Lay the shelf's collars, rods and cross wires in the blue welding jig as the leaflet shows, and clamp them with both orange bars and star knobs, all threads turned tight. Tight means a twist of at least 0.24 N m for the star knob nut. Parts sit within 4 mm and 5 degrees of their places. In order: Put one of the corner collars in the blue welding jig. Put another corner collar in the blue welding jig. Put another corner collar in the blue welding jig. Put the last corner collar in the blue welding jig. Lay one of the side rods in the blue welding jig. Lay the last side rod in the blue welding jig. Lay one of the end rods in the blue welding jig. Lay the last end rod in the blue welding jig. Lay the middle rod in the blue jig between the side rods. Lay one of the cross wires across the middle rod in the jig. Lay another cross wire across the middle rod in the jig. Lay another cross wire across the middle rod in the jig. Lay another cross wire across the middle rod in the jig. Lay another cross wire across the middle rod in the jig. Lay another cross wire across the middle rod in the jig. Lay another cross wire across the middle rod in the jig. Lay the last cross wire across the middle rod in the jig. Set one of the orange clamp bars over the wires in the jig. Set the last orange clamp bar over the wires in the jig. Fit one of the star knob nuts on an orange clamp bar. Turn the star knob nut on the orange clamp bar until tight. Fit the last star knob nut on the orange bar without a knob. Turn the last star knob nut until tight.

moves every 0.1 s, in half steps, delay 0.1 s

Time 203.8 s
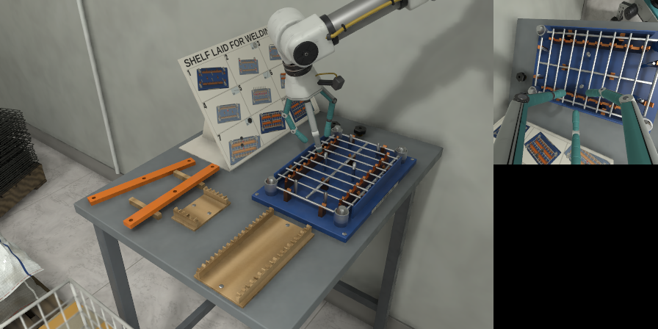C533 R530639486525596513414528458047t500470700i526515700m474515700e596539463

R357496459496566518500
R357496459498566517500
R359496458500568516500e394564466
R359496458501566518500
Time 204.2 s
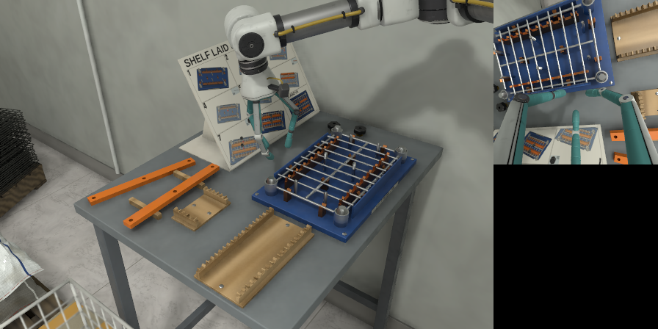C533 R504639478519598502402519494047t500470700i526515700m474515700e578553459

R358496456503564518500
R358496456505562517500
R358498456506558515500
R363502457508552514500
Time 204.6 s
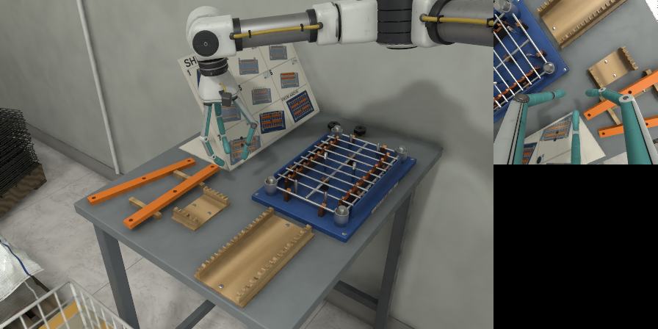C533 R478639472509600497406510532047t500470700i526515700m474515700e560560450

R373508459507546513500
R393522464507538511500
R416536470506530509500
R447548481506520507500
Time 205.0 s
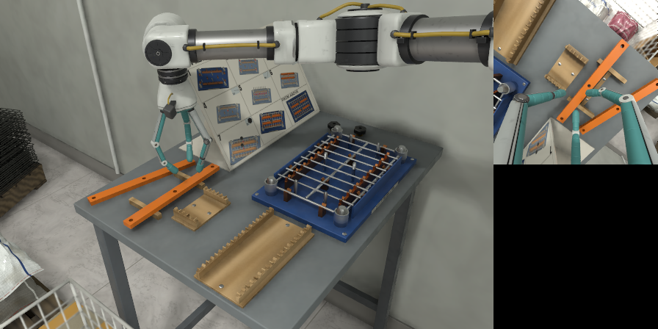C533 R456642465503600498418503556047t500470700i526515700m474515700e542565437

R472548489503514505500
R493532496503508503500
hold
R503500497
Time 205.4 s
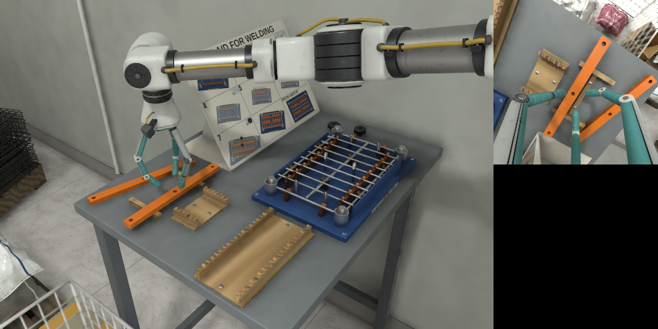C533 R450649464501600500422500563047t500470700i526515700m474515700e537567432

hold
hold
R505506495
R507516494
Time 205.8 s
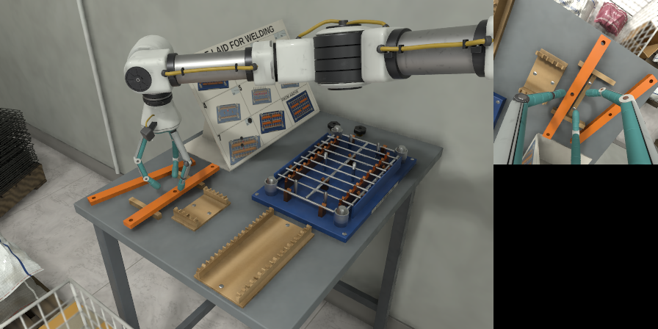C533 R450650464500600501423500563047t500470700i526515700m474515700e538567432

R509524494
R507524494
R505520497
R505514495
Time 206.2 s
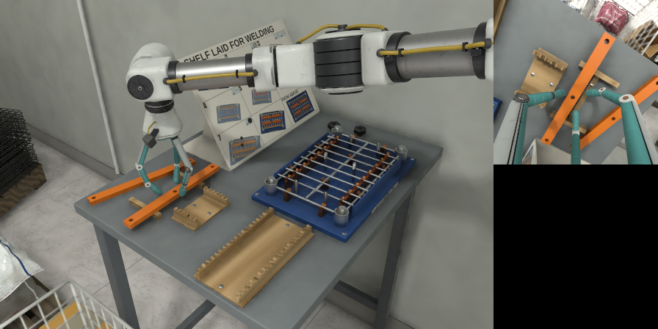C533 R451654464500600500423500563047t500470700i526515700m474515700e537569431

R505506495
hold
R505496497
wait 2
Rt500507502i491495500m509495500
hold
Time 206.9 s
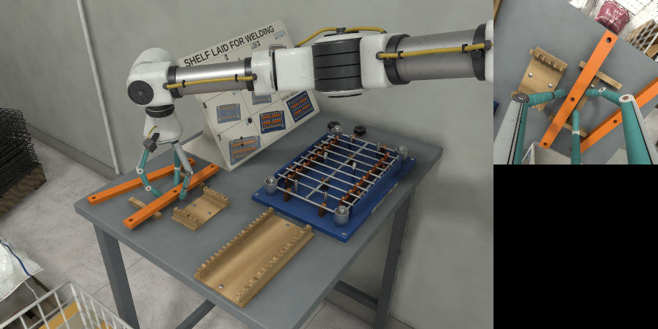C533 R451656464500600501423500563047t500470700i526515700m474515700e537570430

Rt500509501
Rt500512499
Rt500513498i499499499m501499499
Ri499497498m501497498
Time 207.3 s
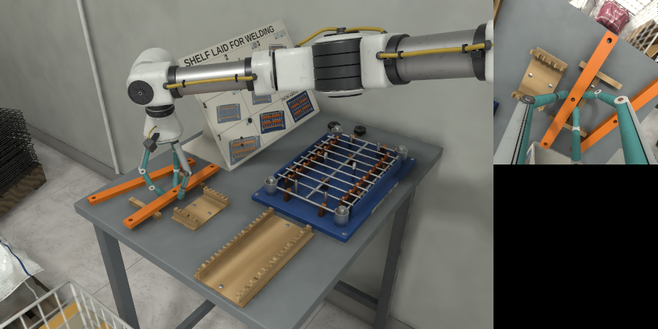C533 R451656464500600501422500563030t500479702i517512700m482512700e537570430

Ri499493498m501493498
Ri499490497m502490497
Ri498487498m502487498
Ri498485498m503486498
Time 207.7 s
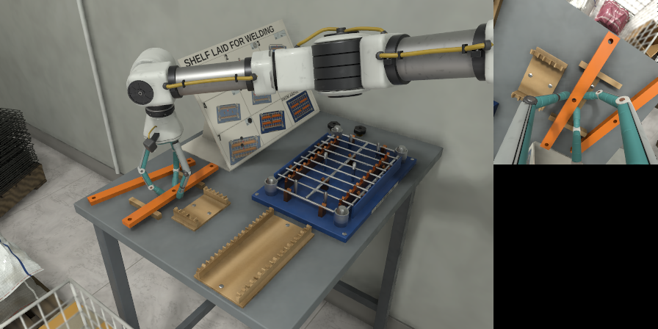C533 R451656464500600501423500563029t500480702i518512699m483512699e537570430

Ri497485499m503485499
hold
hold
R505482497e494488500
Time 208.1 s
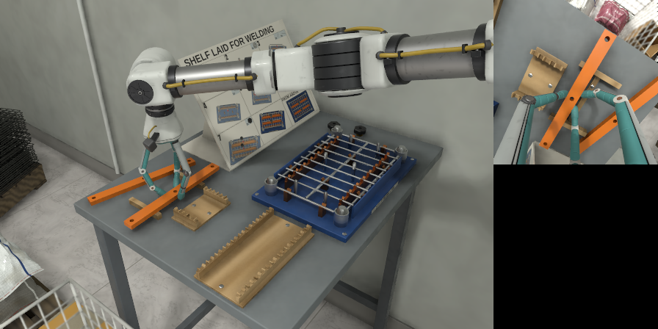C533 R450655464500600500423500563029t500475703i518507700m483507700e537570430

R505464497
R510440497
R520424499
R539422500498500501500
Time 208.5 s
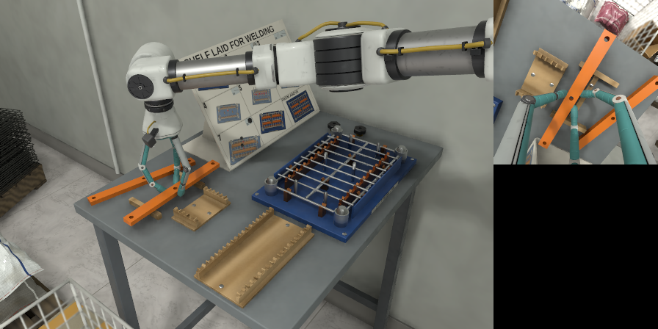C533 R451650464500600501422500563029t500474703i518506700m483506700e540566435

R565432504
R599450507
R624464509
R645478510e645454586
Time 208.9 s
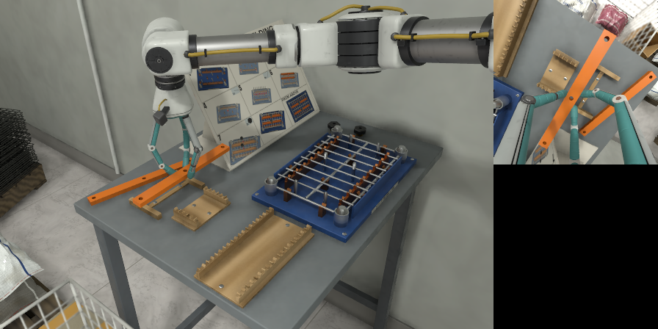C533 R462640465500600500423500563029t500474703i518506700m483506700e557563448

R656486511
R660494512
R662496511
R662496511
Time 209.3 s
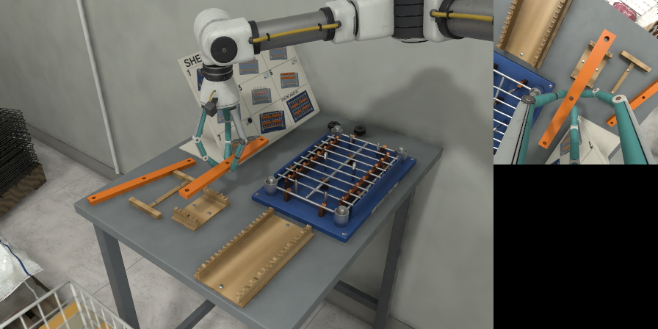C533 R488638467500600501422499563029t500474703i518506700m483506700e583550460

R660496510
R660496512
R660496512e606388493
R660496512e603396483
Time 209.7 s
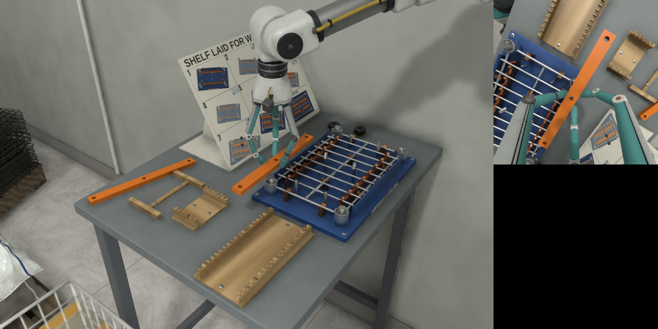C533 R515638469500600501422499563029t500474703i518506700m483506700e604529462

R660496510e597408477
R654496511
R643500510
R614508508
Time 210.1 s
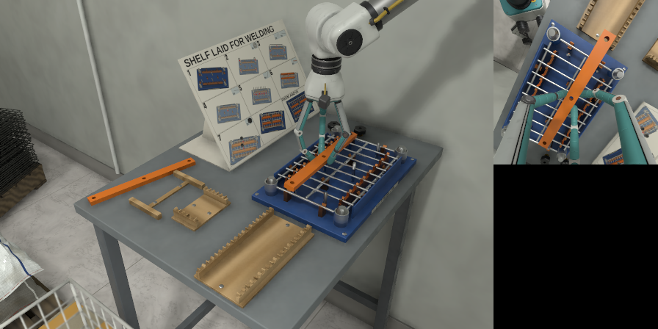C533 R542638471500600500422500563029t500474703i518506700m483506700e621513457

R580514504
R544510501
hold
hold
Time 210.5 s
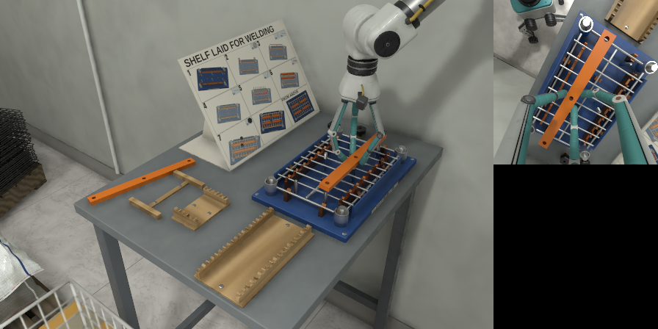C533 R555641472500600500423500563029t500474703i518506700m483506700e625508454

hold
hold
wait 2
R496498501
R491500504502502499500
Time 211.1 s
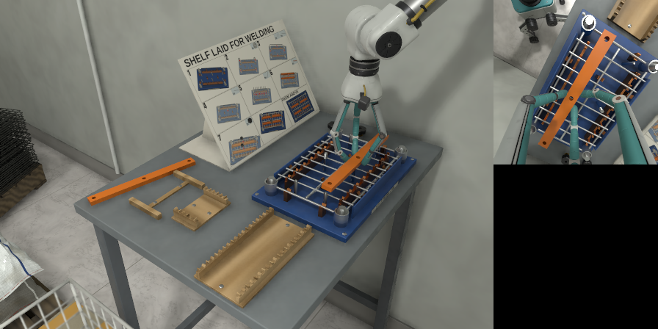C533 R555641472500600500423500563029t500474703i518506700m483506700e625508455

R491502504
R494502502
R499506498
R501510498
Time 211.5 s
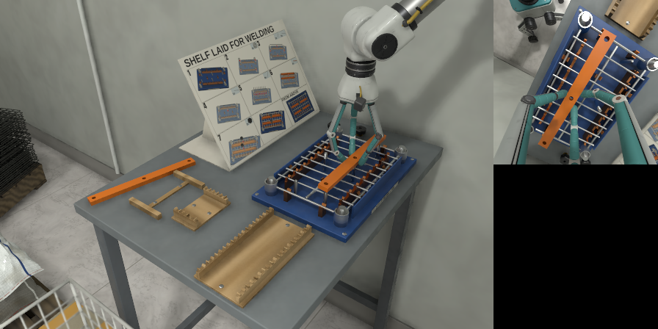C533 R554642473500600500423500564029t500474703i518506700m483506700e623510455

R501516498
R501518498
R501520498
R501518498
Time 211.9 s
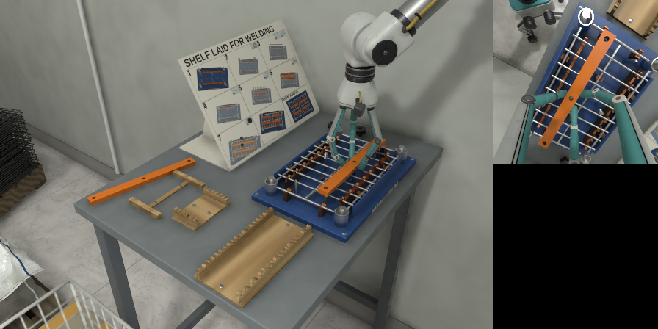C533 R554645473501600500423500564029t500474704i518506700m483506700e622511456

R501514498
R499510498
hold
hold
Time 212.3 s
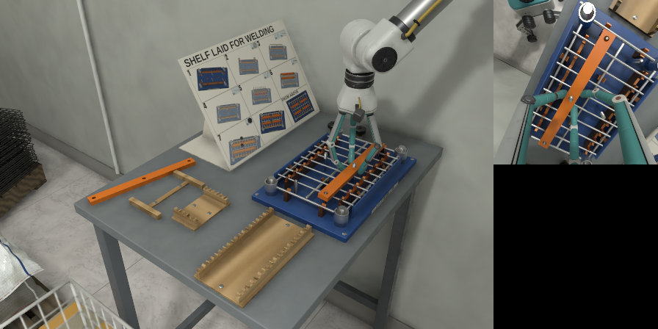C533 R554648473501600500423500564029t500474704i518505700m483506700e621512457

hold
Rt500490499i510506500m490506500
Rt500491499i509505500m491505500
R501498496t500492499
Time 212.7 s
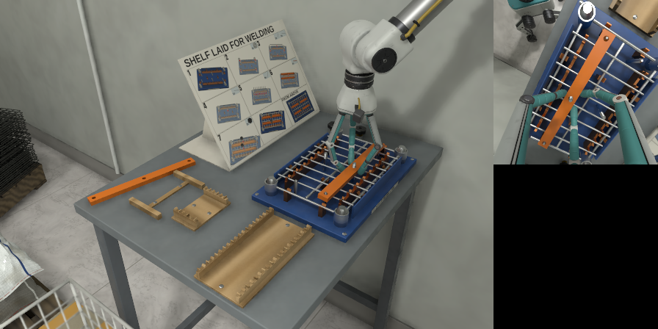C533 R554648473500600500423500564043t500467703i524509700m476509700e621512457

Rt500492499i507506500m493506500
Rt500499498i502505500m498505500
Rt500503498i500504500
Rt500506499m502501500
